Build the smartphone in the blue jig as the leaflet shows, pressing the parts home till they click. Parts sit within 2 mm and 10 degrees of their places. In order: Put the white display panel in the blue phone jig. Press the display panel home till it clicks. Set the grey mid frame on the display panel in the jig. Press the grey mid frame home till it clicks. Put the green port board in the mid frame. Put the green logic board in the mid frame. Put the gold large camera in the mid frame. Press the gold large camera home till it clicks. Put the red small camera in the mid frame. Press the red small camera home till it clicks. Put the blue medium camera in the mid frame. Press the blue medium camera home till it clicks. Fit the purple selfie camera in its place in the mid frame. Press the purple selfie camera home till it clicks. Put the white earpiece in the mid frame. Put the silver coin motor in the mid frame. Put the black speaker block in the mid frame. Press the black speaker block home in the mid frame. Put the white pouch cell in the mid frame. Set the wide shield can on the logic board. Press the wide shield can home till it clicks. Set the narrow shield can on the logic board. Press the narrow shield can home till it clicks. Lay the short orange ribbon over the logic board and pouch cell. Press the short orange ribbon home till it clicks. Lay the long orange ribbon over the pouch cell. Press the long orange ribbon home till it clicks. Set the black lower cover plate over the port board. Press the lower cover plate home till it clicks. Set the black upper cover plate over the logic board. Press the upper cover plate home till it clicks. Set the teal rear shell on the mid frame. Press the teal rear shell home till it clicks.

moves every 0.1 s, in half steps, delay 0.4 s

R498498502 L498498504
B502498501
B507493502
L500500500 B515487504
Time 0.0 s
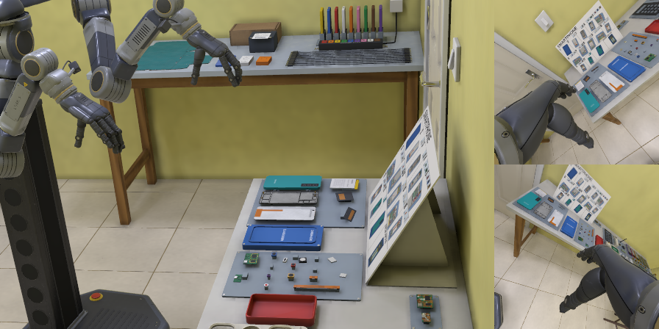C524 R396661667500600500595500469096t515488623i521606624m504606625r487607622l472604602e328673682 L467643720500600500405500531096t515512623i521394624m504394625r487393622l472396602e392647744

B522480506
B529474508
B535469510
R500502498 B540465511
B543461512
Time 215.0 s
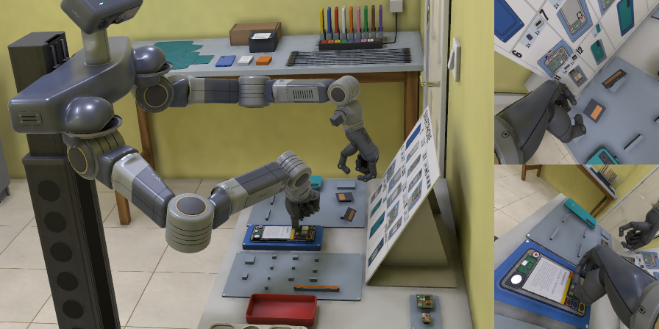C524 R514719651499600502522498598000t517540607i519552608m506543574r490541566l479539560e458668568 L554709696463592513416461539011t518472607i518435608m506456574r490460566l479461560e491662750

R500508498500500498500t502510494i502490494m500500497r500500497l501501497
R500508500t503519487i504483487m500500497r500500497
Rt505528477i506476478m500500497l500501498
Rt506529475i507475476m500500497r500500497l500500498
Rm500500497l500500498
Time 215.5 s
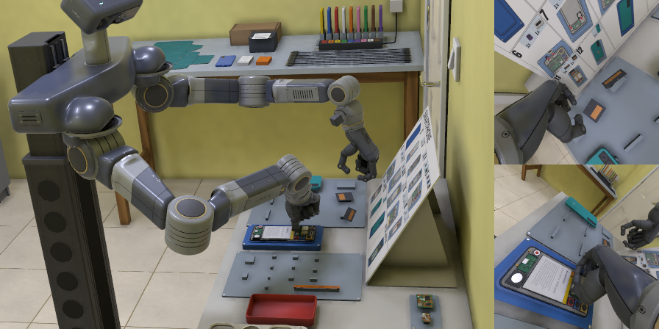C524 R514721651500600503522497598000t518540606i519550607m507543571r490541563l479539556e457669569 L554709696463592513416461539011t518472607i518435608m506456574r490460566l479461560e491662750

Rm500500497r500501497l500501498
Rm500500497l500501498
Rm500501498r499501498
R498500500t506529475r499501498l500501499
R498494500m500501499
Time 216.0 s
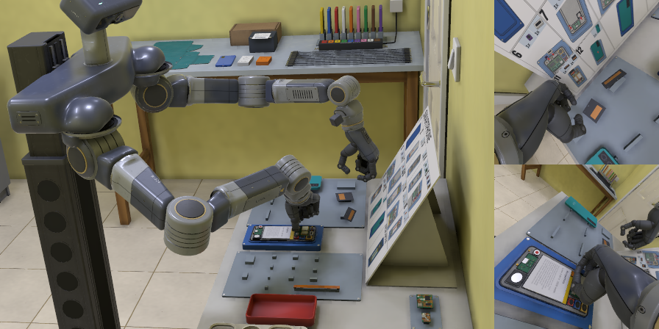C524 R514721651500600503522497598000t518541606i520550607m507543566r490541559l479540553e457669569 L554709696463592513416461539011t518472607i518435608m506456574r490460566l479461560e491662750

R500490500t505526478i506477479m500501499r500501499
R498490500t503520486i504482486m500501500r500501500
R496492500t503519486m500500501r500500501l501499501
R498496500t503518487i504484487m500499502r500500502l501499502
Rt503520486i504482486m500499502
Rt504524481i505479482r500500501l500500501
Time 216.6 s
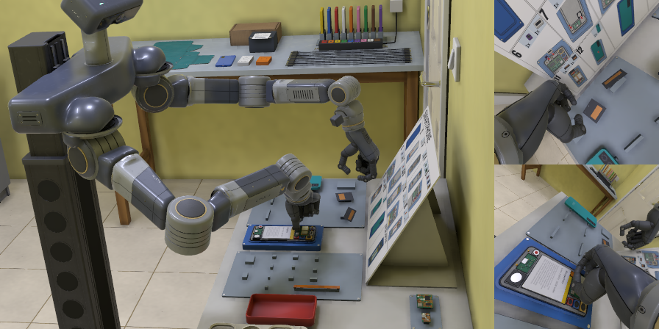C524 R514720651500600502522498598000t517542606i519551607m507545563r490542556l478542551e457669568 L554710696463592513416461539011t518472607i518435608m506456574r490460566l479461560e491662750

hold
Rt504520484i505482485m500501498r500501497l500501498
Rt503516487i504485488m500500497
Rt502514489i503488490m500500497
Rt502512490i503490491m500501497r500501498l500501498
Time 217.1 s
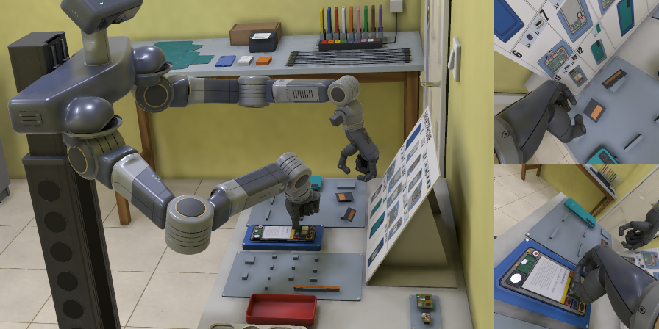C524 R514719651500600502522498598000t517542606i519551608m507544565r490542558l479541553e457668568 L554709696463592513416461539011t518472607i518435608m506456574r490460566l479461560e491662750

Rt502511491i503491492m500500498
R500496492t502508493i502494494m500500499r500500499l500500499
R503494480t501499497i501502498m500499505r500499502l501498503e498492494
R510490456500498500500t500490501i499512502m500499508r500498506l501497505e492490488
R516488433t500487502i499514503m499499512r500497510l501497509e485496483
